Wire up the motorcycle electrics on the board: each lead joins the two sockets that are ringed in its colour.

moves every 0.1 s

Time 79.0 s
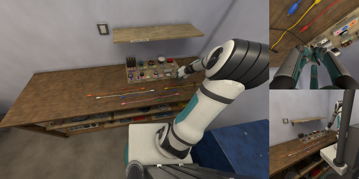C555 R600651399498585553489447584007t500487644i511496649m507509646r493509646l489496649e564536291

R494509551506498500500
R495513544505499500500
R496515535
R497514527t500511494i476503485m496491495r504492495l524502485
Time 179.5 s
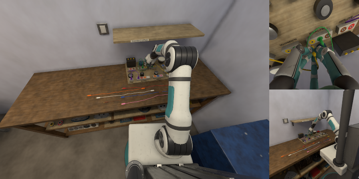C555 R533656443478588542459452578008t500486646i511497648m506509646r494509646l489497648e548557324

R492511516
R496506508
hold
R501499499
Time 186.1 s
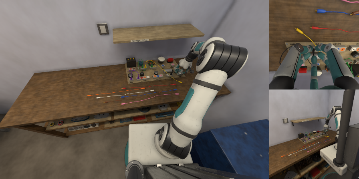C555 R606647402491599510425486565023t500480647i519494647m511516647r488516646l481494647e571548309

R542518492494492494500
R528524494495494495500
R513528497496496497500
R504526499498498498500
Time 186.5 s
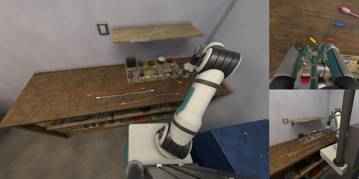C555 R618656400496600502419496558023t500480647i519494647m511516647r488516646l481494647e577555315

R500521499
R499511499
hold
hold
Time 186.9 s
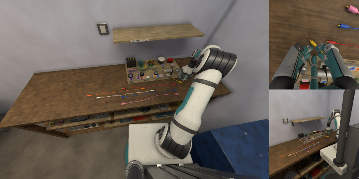C555 R619663400497600501418497557023t500480647i519494647m511516647r488516646l481494647e578557317

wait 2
R499499499
hold
R499498499
hold
R499499499
hold
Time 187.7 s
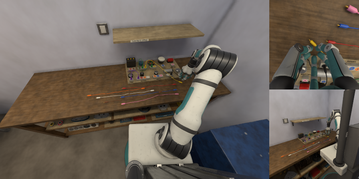C555 R619663400498600501418497558023t500480647i519494647m511516647r488516646l481494647e577557317

Rt500489500i502500500m502503500r498502500l498499500
Rt500488499
Rt500487499
Rt500491500
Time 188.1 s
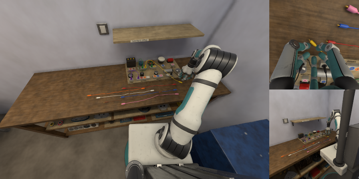C555 R618663400498600501418497558035t500468646i521493647m513518647r487518646l479493647e577557317

Rl499500500
hold
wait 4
Ri497501500l504502500
hold
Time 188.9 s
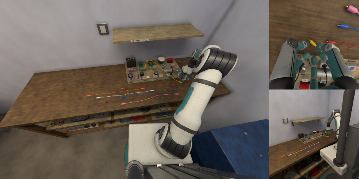C555 R619663400498600501418497558038t500464647i521494647m513518647r487518646l479493647e577557317

Ri497501500
hold
hold
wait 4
R499505500500497500500
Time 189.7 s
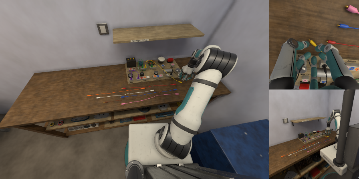C555 R619663400498600501418497557038t500464647i518494647m513518647r487518646l483495647e577557317

R497511500500493500500
R496516500500489500500
R497516500501489499500
R498515500501492499500
